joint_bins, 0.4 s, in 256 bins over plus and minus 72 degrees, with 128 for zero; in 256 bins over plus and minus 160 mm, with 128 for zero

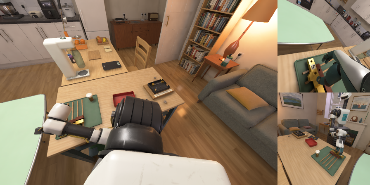R joints 13 6 106 -8 -80 20, 503 -299 835, 4 -2 -100, 93 -36 5, 55, tips 15 12 125, 23 81 126, 6 82 125, -10 40 66, -21 39 60. Torso joints 331. Base. Head -85 48. Camera 21 -82 1430, 3 -67 -74, -99 -10 5

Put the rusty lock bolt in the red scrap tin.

110 174 138 196 149 99 147 128 128 128 128 128 128 128 128 128 128 128 128 128 128 128 128 128 128 128 128 128
